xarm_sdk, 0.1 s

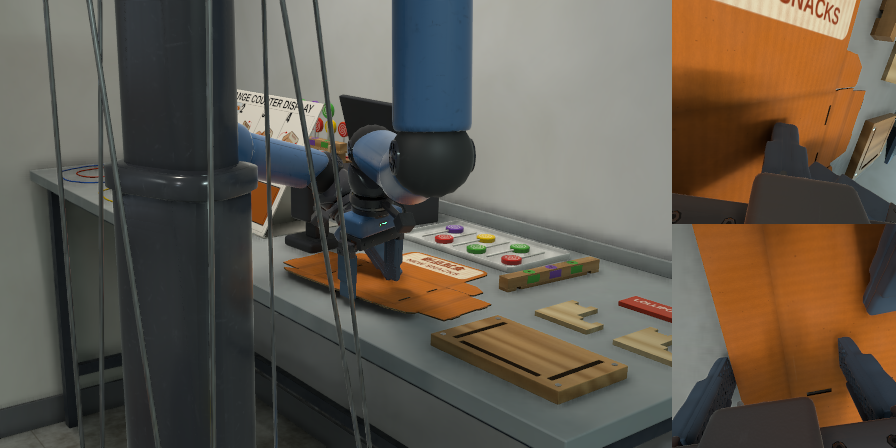R 301 -24 28, 11 7 -99, 96 -27 9, 91. L 401 -11 16, -14 -71 -69, -23 -65 72, 0. Base. Camera -890 -683 468, 83 50 -25, 52 -85 0
right.set_servo_cartesian([301.4, -24.0, 28.4, 174.7, -5.5, 74.7])
right.set_gripper_position(823)
left.set_servo_cartesian([400.5, -10.9, 15.8, 133.5, -4.1, -14.9])
left.set_gripper_position(0)
base.move(0.0, 0.0, 0.0)

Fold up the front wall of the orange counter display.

right.set_servo_cartesian([311.4, -27.0, 44.0, 170.5, -8.4, 74.7])
right.set_gripper_position(814)
left.set_servo_cartesian([399.0, -10.6, 5.4, 134.7, -3.8, -14.9])
base.move(-0.1, 0.0, 0.0)
